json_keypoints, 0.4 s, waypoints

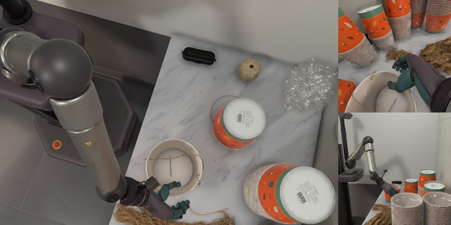R 582 -226 121, 48 53 -70, 63 -76 -14, 42, tips 15 18 124, 21 75 126, 4 75 125, -12 76 122, -27 78 109. Camera 536 -207 1018, -7 23 -97, 96 29 0
{"arm": {"points": [524.5, -289.7, 205.0, 562.8, -202.8, 125.4, 601.7, -250.2, 116.5], "thumb": [15.1, 18.1, 124.1], "index": [21.1, 74.9, 125.5], "middle": [3.7, 75.3, 125.4], "ring": [-12.5, 75.8, 121.9], "little": [-27.5, 77.7, 109.4]}}

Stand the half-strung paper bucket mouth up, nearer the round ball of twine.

{"arm": {"points": [524.4, -288.7, 200.5, 563.4, -202.5, 120.6, 601.4, -248.9, 112.1], "thumb": [15.2, 20.5, 124.1], "index": [21.1, 72.4, 125.5], "middle": [3.7, 72.9, 125.4], "ring": [-12.5, 72.7, 121.9], "little": [-27.4, 75.6, 109.4]}}
